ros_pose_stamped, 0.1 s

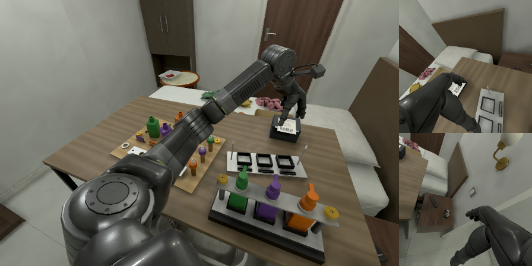R 365 -335 1190, 0 0 -100, 100 0 0, 96, tips 15 -12 123, 21 106 124, 4 106 125, -13 107 122, -28 104 102. L 602 282 1057, -13 -19 -97, -99 5 12, 96, tips 15 12 123, 23 -106 124, 6 -106 125, -10 -40 67, -22 -39 60. Base. Head 54 37. Camera 64 70 1393, 44 65 -62, 81 -59 -4
right_pose: {position: {x: 0.3654, y: -0.3351, z: 1.1901}, orientation: {x: -0.707, y: -0.707, z: 0.000, w: 0.002}}
right_gripper: {position: 0.0960}
right_thumb: {thumb_x: 0.0150, thumb_y: -0.0120, thumb_z: 0.1231}
right_index: {index_x: 0.0211, index_y: 0.1056, index_z: 0.1242}
right_middle: {middle_x: 0.0040, middle_y: 0.1063, middle_z: 0.1253}
right_ring: {ring_x: -0.0125, ring_y: 0.1067, ring_z: 0.1216}
right_little: {little_x: -0.0281, little_y: 0.1044, little_z: 0.1022}
left_pose: {position: {x: 0.6020, y: 0.2818, z: 1.0570}, orientation: {x: 0.687, y: -0.717, z: 0.027, w: 0.113}}
left_gripper: {position: 0.0960}
left_thumb: {thumb_x: 0.0151, thumb_y: 0.0123, thumb_z: 0.1230}
left_index: {index_x: 0.0232, index_y: -0.1055, index_z: 0.1243}
left_middle: {middle_x: 0.0062, middle_y: -0.1062, middle_z: 0.1253}
left_ring: {ring_x: -0.0097, ring_y: -0.0398, ring_z: 0.0666}
left_little: {little_x: -0.0216, little_y: -0.0390, little_z: 0.0597}
base: {forward: 0.0000, left: 0.0000, turn_left: 0.000}
head: {pan: 0.942, tilt: 0.647}

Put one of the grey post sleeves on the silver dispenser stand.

right_pose: {position: {x: 0.3649, y: -0.3346, z: 1.1905}, orientation: {x: -0.707, y: -0.707, z: 0.000, w: 0.002}}
left_pose: {position: {x: 0.5752, y: 0.3609, z: 1.0213}, orientation: {x: 0.691, y: -0.712, z: 0.040, w: 0.119}}
left_thumb: {thumb_x: 0.0151, thumb_y: 0.0120, thumb_z: 0.1231}
left_index: {index_x: 0.0226, index_y: -0.1057, index_z: 0.1242}
left_little: {little_x: -0.0214, little_y: -0.0390, little_z: 0.0598}
base: {forward: 0.0000, left: -0.0001, turn_left: 0.000}
